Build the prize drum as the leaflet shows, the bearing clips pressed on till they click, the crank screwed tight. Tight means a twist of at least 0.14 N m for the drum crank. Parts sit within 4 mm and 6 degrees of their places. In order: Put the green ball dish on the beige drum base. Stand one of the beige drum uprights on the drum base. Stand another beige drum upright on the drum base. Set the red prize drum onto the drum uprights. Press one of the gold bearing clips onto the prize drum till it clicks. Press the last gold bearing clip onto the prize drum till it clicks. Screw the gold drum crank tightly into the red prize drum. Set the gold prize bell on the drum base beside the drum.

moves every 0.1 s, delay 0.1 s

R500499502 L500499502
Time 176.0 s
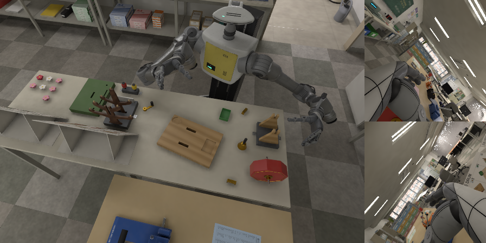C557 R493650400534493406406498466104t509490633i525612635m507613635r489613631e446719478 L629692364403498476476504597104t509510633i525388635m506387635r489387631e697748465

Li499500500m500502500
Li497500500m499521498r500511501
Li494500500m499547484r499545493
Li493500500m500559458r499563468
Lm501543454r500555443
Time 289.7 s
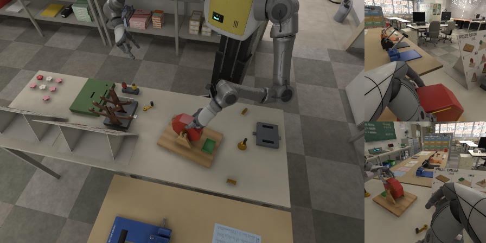C557 R436678480556582488480500402051t511505634i516597635m507547580r489543571e431592583 L509710386449582526546499589035t513484634i517416635m507451567r489454560e627698422

Lt500500499
L503497500t499502500i500498500
Lt499507500i500493500m500501504r500501504
L504494500500501500500t499509500i500488500m500501506r500503507
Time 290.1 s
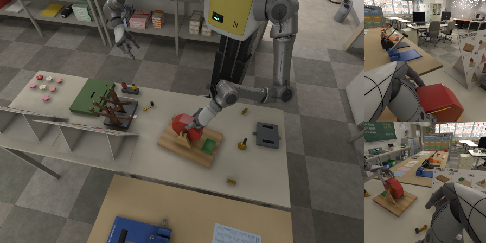C557 R436678480556582489480500402051t511505634i516597635m507547580r489543571e431592583 L509710386450582526546499589037t513486634i517413635m507451567r489454560e627698422

L509486497500502500500t499508500i500488500m500501506r500502508e508490487
L516478495500506499500i499494500m500500507r500501506
L526475496499515498500i500499500m500500506r500500504
L533477500497524497500i500502500m500500505
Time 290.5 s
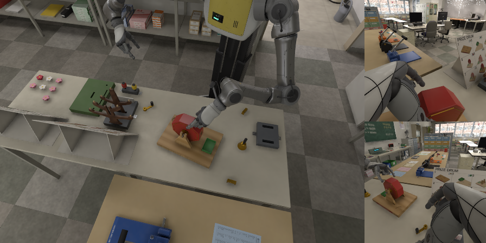C557 R436678480556582488480500402051t511505634i516597635m507547580r489543571e431592583 L514703385452583529552499586052t511495634i516401635m507453576r489456569e631694417

L537486508497529496500i500502500m500500503r500500502
L537496515497532496500
L534504518496533497500
L530506519496533498500
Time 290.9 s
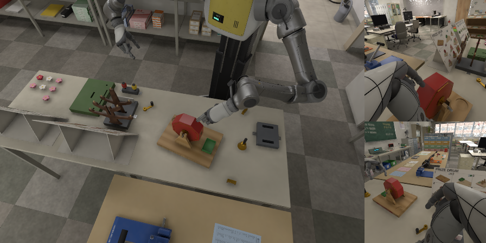C557 R436678480556582488480500402051t511505634i516597635m507547580r489543571e431592583 L529700389472587540583500556051t511495634i516403635m507453580r489456571e648676405

L528508519496532498500
L526509519495532498500e506477489
L526509519495533499500e501484491
L525508519495533499500
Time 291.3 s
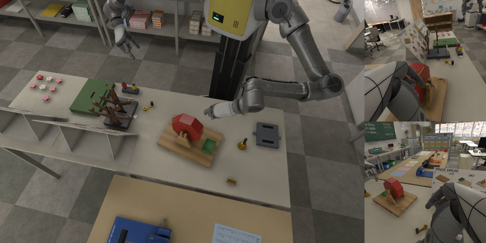C557 R436678480556582488480500402051t511505634i516597635m507547580r489543571e431592583 L541704397495591541599500513051t511495634i516403635m507453580r489456571e655662400

L525508519495533500500
L525508519495533501500
L525509519496532501500
L524509519496532502500
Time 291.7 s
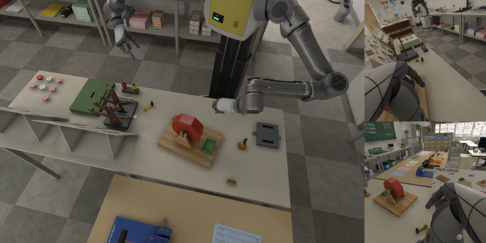C557 R436678480556582489480500402051t511505634i516597635m507547580r489543571e431592583 L553708405511594531594500466051t511495634i516403635m507453580r489456571e655658397

L524509519496533503500
L525508519496533503500
L525508520496532503500
L526509520496532504500
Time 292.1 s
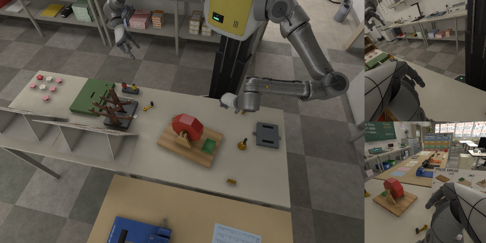C557 R436678480556582489480500402051t511505634i516597635m507547580r489543571e431592583 L563712412518597518568500427051t511495634i516403635m507453580r489456571e654657396

L527510520497533504500
L527509520498533504500
L527509519499532505500
L529510520500532505500
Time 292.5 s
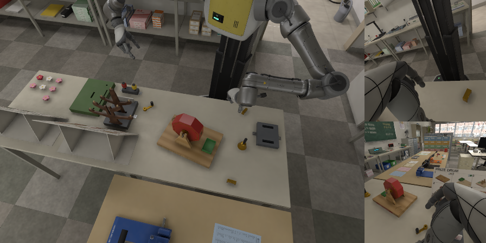C557 R436678480556582489480500402051t511505634i516597635m507547580r489543571e431592583 L574716419517599504527500404051t511495634i516403635m507453580r489456571e655657396

L530511521500533505500
L530512520500533505500
L531514521501532505500
L532516521502531505500
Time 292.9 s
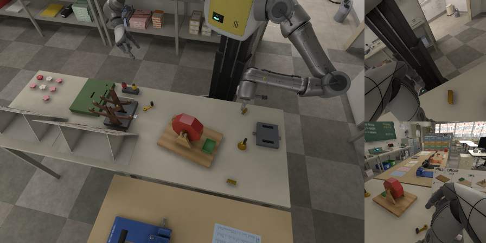C557 R436678480556582489480500402051t511505634i516597635m507547580r489543571e431592583 L586721427509600498480500402051t511495634i516403635m507453580r489456571e658657398

L529520520502529505500
L524524516502526504500
L517525511502521503500
L510522507501515502500
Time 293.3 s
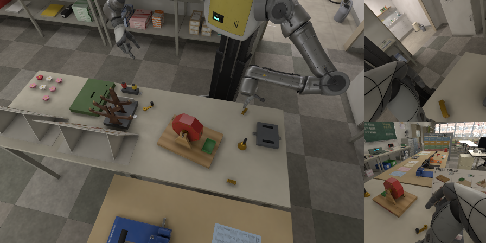C557 R436678480556582488480500402051t511505634i516597635m507547580r489543571e431592583 L597730434501600500442500418051t511495634i516403635m507453580r489456571e661660402

L504513504500508500500
L502504501500503500500
hold
L501499501
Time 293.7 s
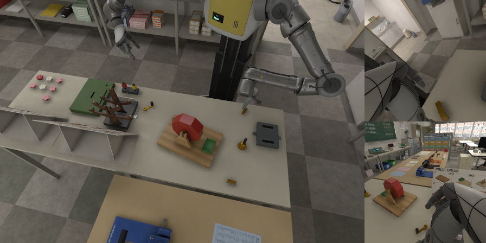C557 R436678480556582489480500402051t511505634i516597635m507547580r489543571e431592582 L599735435500600500434500425051t511495634i516403635m507453580r489456571e661664404

hold
hold
L500500500
L499500501
L500500501
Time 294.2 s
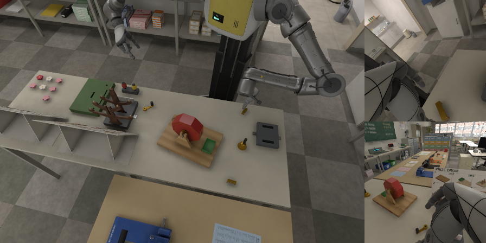C557 R436678480556582489480500402051t511505634i516597635m507547580r489543571e431592582 L599735435500600500434500425051t511495634i516403635m507453580r489456571e661664404

hold
hold
L501502501
L501514501t501496500i500504500
L501528502t501495500i500505500
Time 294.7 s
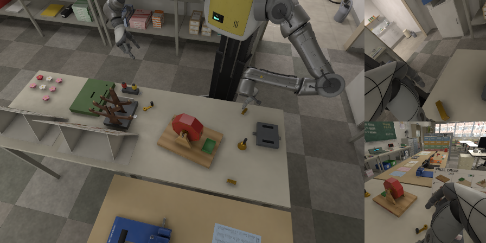C557 R436678480556582489480500402051t511505634i516597635m507547580r489543571e431592582 L598735436500600500434500425051t511495634i516403635m507453580r489456571e660664404

L501535501t501495500i500505500e496520512
L500534501499500500500t501495500i500505500
L501529501t501496500i500504500
L501522501t500496500i500504500
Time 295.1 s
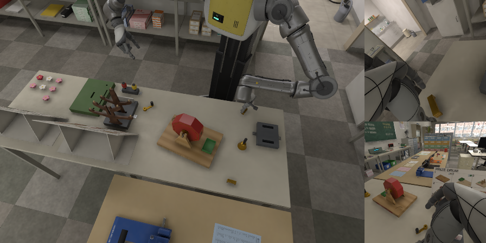C557 R436678480556582489480500402051t511505634i516597635m507547580r489543571e431592583 L598749436501600501434501425043t512490634i516409635m507453580r489456571e659671409

L501512501t501483498i501517498m500500498r500500498
Lt500499500i500501500m500500501r500501500
Lt500491499i501508499m500500499r500500499
Lt499507501i500491501m500500501r500500501
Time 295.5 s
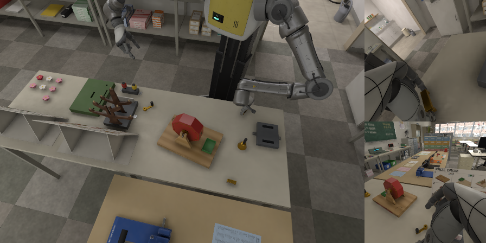C557 R436678480556582488480500402051t511505634i516597635m507547580r489543571e431592583 L598755436501600500434500425027t514479633i517420635m507453579r489456570e658674410

Lt500503500i500501500
Lt500501501i499503501
Lt501495500i500505500
Li500505500
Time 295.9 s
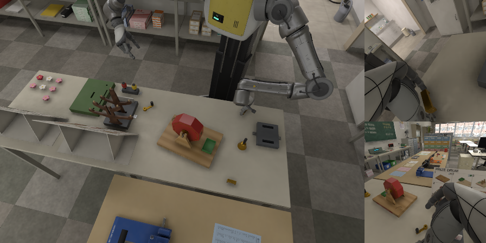C557 R436678480556582489480500402051t511505634i516597635m507547580r489543571e431592583 L598755436500600500434500425032t513484634i516418635m507453580r489456571e658674410

Lt501495500i500506500
Lt500501500i500501500
Lt501484497i502517496m500500499r500500499
Lt503467491i504532489m500500496r500500497
L501497500500499500500t505455483i506542481
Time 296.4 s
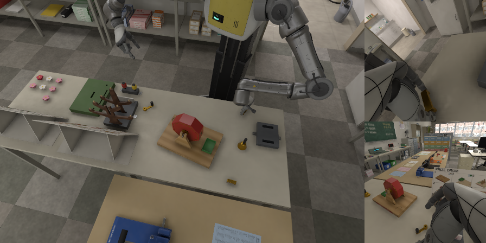C557 R436678480556582489480500402051t511505634i516597635m507547580r489543571e431592582 L598755436500600500434500425026t514480634i517422636m507453580r489456571e658674410

L500486500500498500500t505456483i507540482m500500497r500500497
L500472499500497500500t505455482i508542481m500500497r500500497
L497457496500494500500t505456483m500500497r500500497
L494446491500490500500t505457483i508543481m500500497r500500497
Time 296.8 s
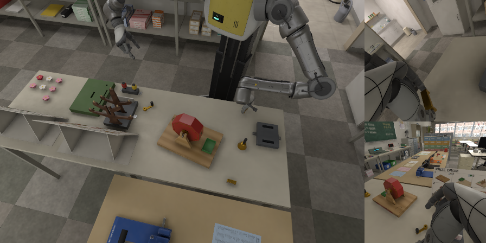C557 R436678480556582489480500402051t511505634i516597635m507547580r489543571e431592582 L598749436500600500436500423023t514477634i516423635m507453575r489456567e659671409

L489440485501487500500t504457483i508544481m500500497r500499497
L485438480501485500500t504457483m500500497r500499497
L482438479501483500500t504457483m500500497r500499497e498465480
L480438481501482500500t504457483m500500497
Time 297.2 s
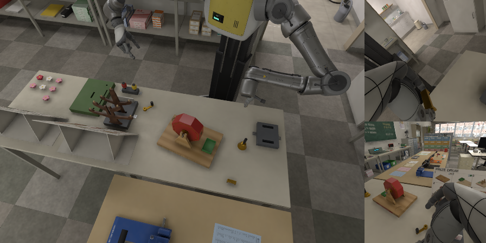C557 R436678480556582488480500402051t511505634i516597635m507547580r489543571e431592582 L593724430500600499451499413023t514477634i517422635m507453571r489455563e661657400

L477438483501481500500t504457483m500499498r500499498
L473439483501479500500t504457483m500499498
L466443482501477500500t504457483r500498499
L459449480501475500500t504457483
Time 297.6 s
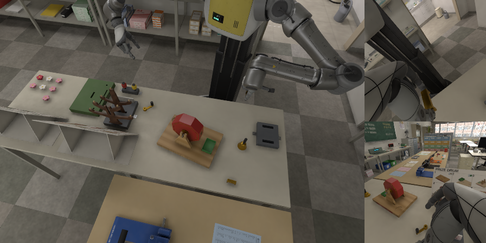C557 R436678480556582489480500402051t511505634i516597635m507547580r489543571e431592583 L583698422500600499477499403023t514476634i517422635m507452568r489454561e659642393

L452458477501474500500t504457483
L446466474501473501500t504457483
L443475471500474501500t504457483
L442484468500474501500t504457483
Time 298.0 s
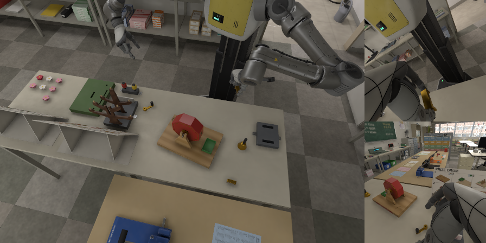C557 R436678480556582489480500402051t511505634i516597635m507547580r489543571e431592583 L563680413501600500514500401023t514476634i517422635m507452568r489453560e649637386

L442492466500475501500t504457483
L442498464500476501500t504457483
L442505464499477501500t504457483
L443510464499478502500t504457483
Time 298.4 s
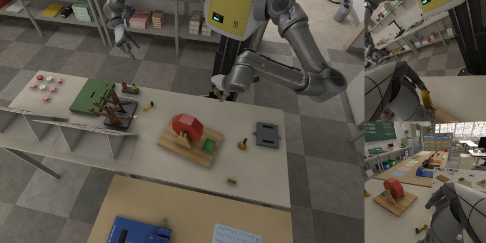C557 R436678480556582489480500402051t511505634i516597635m507547580r489543571e431592583 L538676398502600501549500413023t514476634i517422635m507452568r489453560e632640381

L445518465498479502500t504457483
L449527467498479501500t504457483
L455538471498481501500t504457483
L463547476498482502500t504457483
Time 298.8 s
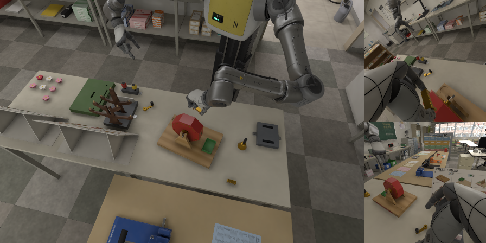C557 R436678480556582489480500402051t511505634i516597635m507547580r489543571e431592583 L514684384502600502573500432023t514476634i517422635m507452568r489453560e615646380

L475552484498484502500t504457483
L486552490498487501500t504457483e490525511
L494545495498490501500t504457483e496521510
L499535499499493501500t504457483
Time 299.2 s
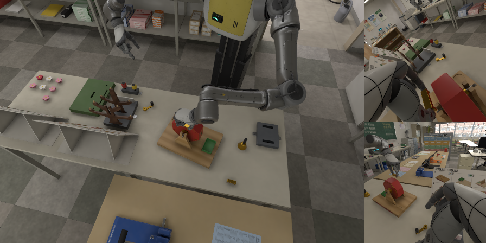C557 R436678480556582489480500402051t511505634i516597635m507547580r489543571e431592583 L502705376501600501586500450023t514476634i517422635m507452568r489453560e606656384

L501519500t504457483
L501507501499499501500t504457483
Lt504457483
Lt504457483
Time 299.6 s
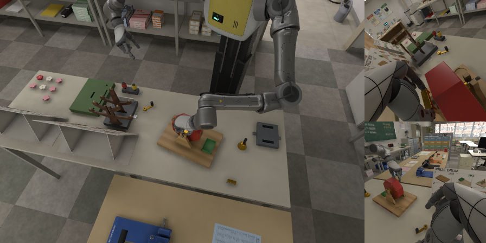C557 R436678480556582488480500402051t511505634i516597635m507547580r489543571e431592583 L501714376500600501589500455023t514476634i517422635m507452568r489453560e606661386

Lt504457483
Lt504457483
L502499499t504457483
Lt504457483
L502498500t504457483
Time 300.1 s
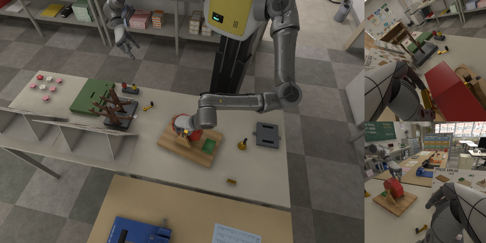C557 R436678480556582488480500402051t511505634i516597635m507547580r489543571e431592583 L501715376500600500589500455023t514476634i517422635m507452568r489453560e606661386

Lt504457483
Lt504457483
Lt503457483
L501501501500499500500t503457483
L500503501t503457483
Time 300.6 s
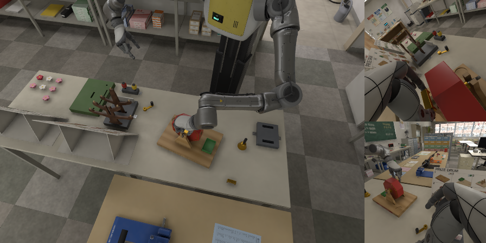C557 R436678480556582488480500402051t511505634i516597635m507547580r489543571e431592583 L501714376500600500590500455023t514476634i517422635m507452568r489453560e607661386

L500504502500499500500t503457483
L501504501t503457483
L502505501t503457483
L502505500t503457483
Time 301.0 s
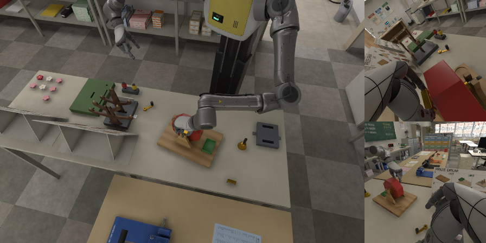C557 R436678480556582488480500402051t511505634i516597635m507547580r489543571e431592583 L501716376500600500590500457023t514476634i517422635m507452568r489453560e606662387

L502505500t503457483
L501505501t503457483
L501505501t503457483
L501505500t503457483
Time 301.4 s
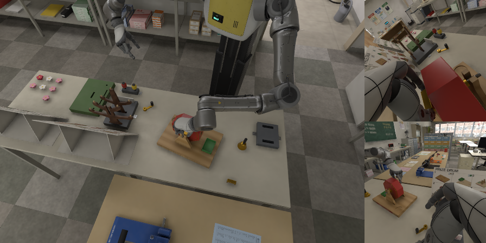C557 R436678480556582488480500402051t511505634i516597635m507547580r489543571e431592583 L501719376500600500590500457023t514476634i517422635m507452568r489453560e606663387

L502505500t503457483
L502505501t503457483
L502506501t503457483
L502508501t503457483
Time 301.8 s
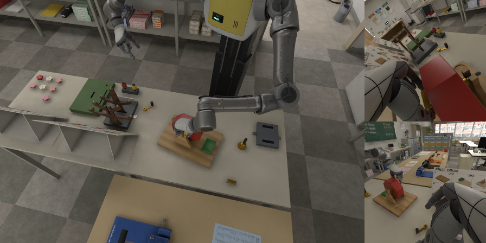C557 R436678480556582488480500402051t511505634i516597635m507547580r489543571e431592583 L501720376500600500590500457023t514476634i517423635m507452568r489453560e606664388

L502510500t503457483
L502513500t503457483
L502515501t505457483
L502516501t505457483
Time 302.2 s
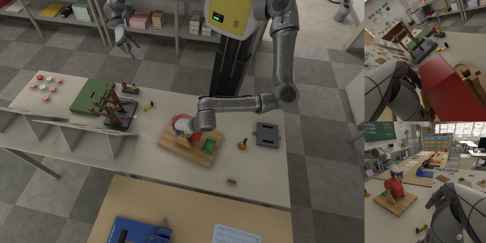C557 R436678481556582488480500402051t511505634i516597635m507547580r489543571e431592583 L501721376499600500590501457023t514477634i517423635m507452568r489453560e605664388

L501500499t505456483
L502499499t505456483
L501501499500500500500t505457483
Lt505456483
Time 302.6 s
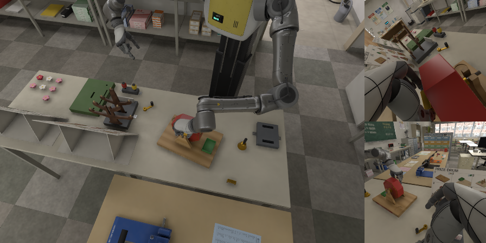C557 R436678480556582489480500402051t511505634i516597635m507547580r489543571e431592582 L500721375500600501590500457024t514477634i517423635m507452568r489453560e605664388

Lt505456483
Lt505456483
Lt505456483
Lt505456483
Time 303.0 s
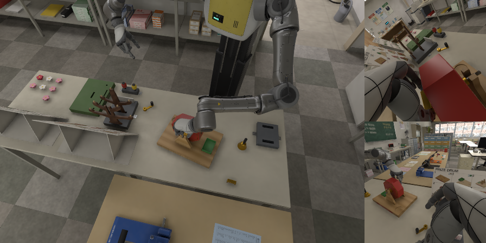C557 R436678480556582488480500402051t511505634i516597635m507547580r489543571e431592583 L501721376500600500590500457024t514477634i517423635m507452568r489453560e605664388

L502501501t502474494i503525493
Lt500498500i500503500
Lt500501500i500499500
hold
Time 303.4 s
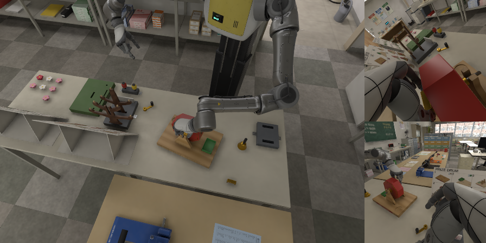C557 R436678480556582488480500402051t511505634i516597635m507547580r489543571e431592583 L501721376500600500590500457026t514479634i517422635m507452568r489453560e606664388

L502500500i500499500
Lt500500499
L502498501t499504500i500496500
L502497501t499509500i500491500m500501505r500502505
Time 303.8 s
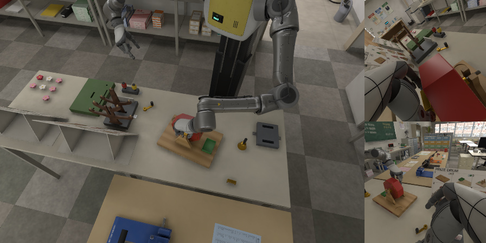C557 R436678480556582489480500402051t511505634i516597635m507547580r489543571e431592583 L501721376500600500590500457028t514480634i517420635m507452568r489453560e606664388

L502491501t498510500i500487500m500501506r500503507
L501480500m500500506r500503507
L506468498498499501500i500496500m500500507r500501506
L517458494495499502500t500501500i500501500m500500506r500501504
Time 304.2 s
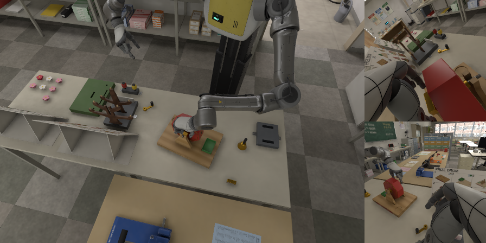C557 R436678480556582488480500402051t511505634i516597635m507547580r489543571e431592583 L501715376500600500590500457044t512490634i517407635m507452574r489456567e606663387

L532459487493498503500m499501505r500500503
L547471480492498504500t500499500
L559485475490498504500m500500501r500500501
L563494472489498505500
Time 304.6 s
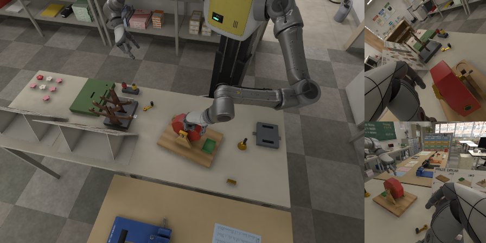C557 R436678480556582488480500402051t511505634i516597635m507547580r489543571e431592583 L515701369495599488591500459043t512490634i517409635m506453580r489456571e621655384

L563502472489497505500
L562510473488497505500
L560519474487497504500
L556530476487497504500
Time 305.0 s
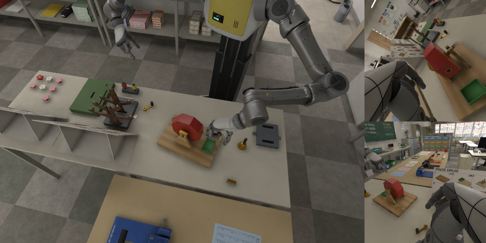C557 R436678480556582488480500402051t511505634i516597635m507547580r489543571e431592583 L541703356488595470593500463042t512490634i517409635m507453580r489457571e648651390

L550540478487497504500
L544548480488497504500
L536551481489498503500
L526551482490498503500
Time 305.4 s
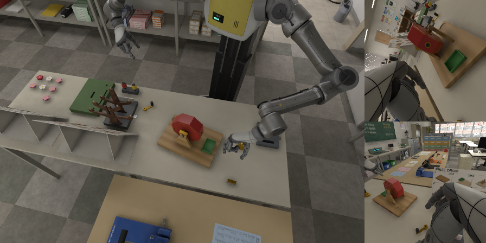C557 R436678480556582488480500402051t511505634i516597635m507547580r489543571e431592583 L561720345484587454594500467042t512490634i517409635m507453580r489457571e664653401

L516545483492498502500
L507537485494498501500
L502525489496499501500
L500511495
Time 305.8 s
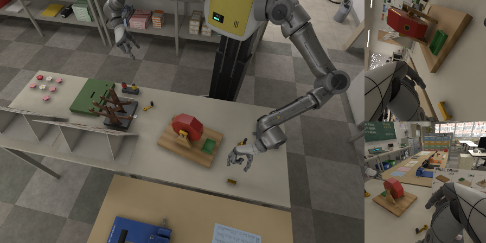C557 R436678480556582489480500402051t511505634i516597635m507547580r489543571e431592583 L567737337482582445595500469042t512490634i517409635m507453580r489457571e664662405

hold
hold
hold
hold
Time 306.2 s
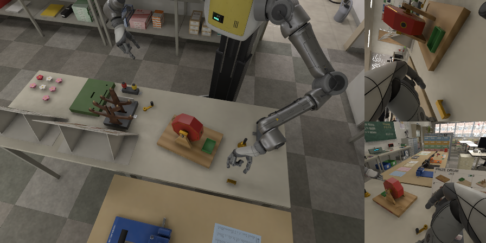C557 R436678480556582489480500402051t511505634i516597635m507547580r489543571e431592583 L567739337482581444595500469042t512490634i517409635m507453580r489457571e662664405

L500500501
L499500501
hold
hold
hold
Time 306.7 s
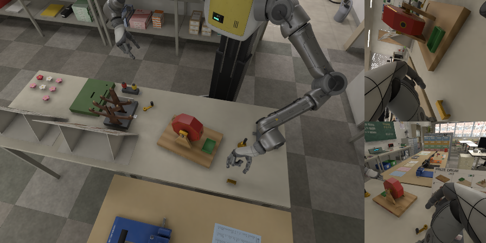C557 R436678480556582489480500402051t511505634i516597635m507547580r489543571e431592583 L566739337482581444595500469042t512490634i517409635m507453580r489457571e662664406

L497510492t500498500i499503500
L494522483t500497500i500504500
L492527479499500500500t501483499i501518499m500500498r500500498
L493527479t500499500i500501500m500500501r501500500
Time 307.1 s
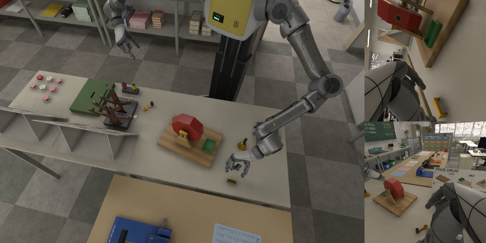C557 R436678480556582488480500402051t511505634i516597635m507547580r489543571e431592583 L564745332482581444595500469039t512488634i516412635m507453580r489457571e657665403

L495523484t500495500i500505500m499500500r500500499
L497516488t499506501i499492501m500500501r500500501
L499508494
Li500495500
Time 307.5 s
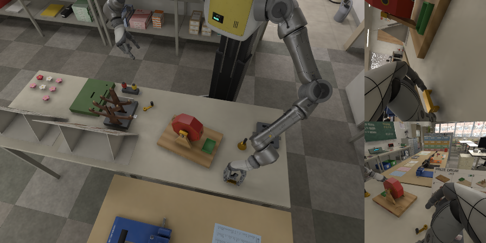C557 R436678480556582489480500402051t511505634i516597635m507547580r489543571e431592583 L562755325482581444595500469033t513483634i516416636m507453580r489457571e647669400

Lt500502500
hold
Lt501497500i500502500
Lt501495500i500505500
Lt501496500
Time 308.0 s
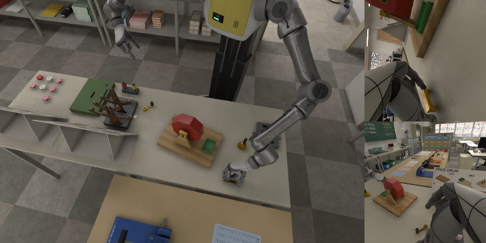C557 R436678480556582489480500402051t511505634i516597635m507547580r489543571e431592583 L562755325482581444595499469036t513485634i516413635m507453580r489457571e646669399

Lt501497500i500505500
Lt500498500i500505500
Lt500498500i500505500
Lt501497500i500505500
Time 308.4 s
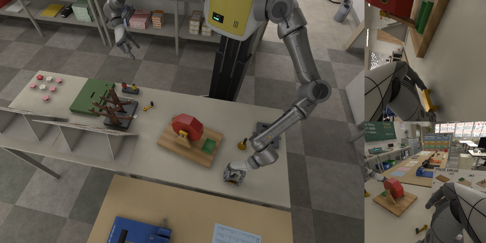C557 R436678480556582489480500402051t511505634i516597635m507547580r489543571e431592583 L562755325482581444595499469029t513481634i516419636m507453580r489457571e646669399

Lt501496500i500501500
Lt501492499i501508499
Lt502475494i503525493m500500497r500500497
Lt504461486i506540484
Lt505457483i507543481m500500496r500500497
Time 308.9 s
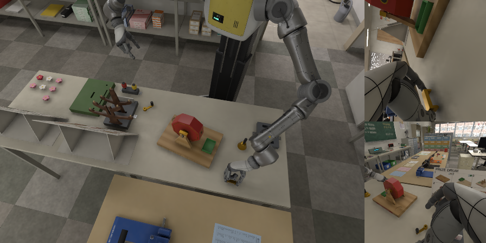C557 R436678480556582489480500402051t511505634i516597635m507547580r489543571e431592583 L562755325482581444595499469024t514478634i516422635m507453578r489457570e646669399

L500497501t505456483i507544481m500500497r500500497
L500485501t505457483i508544480m500500497r500500497
L501471501t504457483m500500497r500500497
L501456502t504458483m500500497r500499497
